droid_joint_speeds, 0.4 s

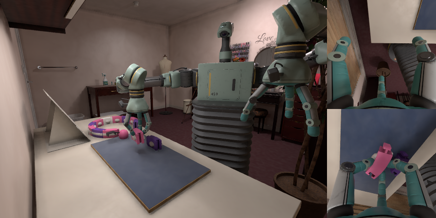R joints 80 60 -71 112 -135 126 42, 447 -331 108, 0 0 -100, -80 59 0, 28, tips 0 -27 146, 16 11 144, -16 11 144. L joints 111 27 -97 82 -111 117 -74, 547 145 232, 0 0 -100, 0 -100 0, 142, tips 0 82 147, 71 -41 147, -71 -41 147. Torso joints 255. Base. Camera 1026 7 356, -91 -35 -22, -35 94 -2

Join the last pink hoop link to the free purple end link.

[-0.19, 0.78, 0.27, 0.56, 0.18, -0.01, 0.68, 0.91, 0.000, 0.000, 0.000, 0.005, -0.003, 0.003, -0.005, -0.003, 0.003, 0.00, 0.00, 0.00, 0.00, 0.00, 0.00, 0.00, 0.00, 0.000, 0.000, 0.000, 0.000, 0.000, 0.000, 0.000, 0.000, 0.000, 0.000, 0.000, 0.000, 0.000]
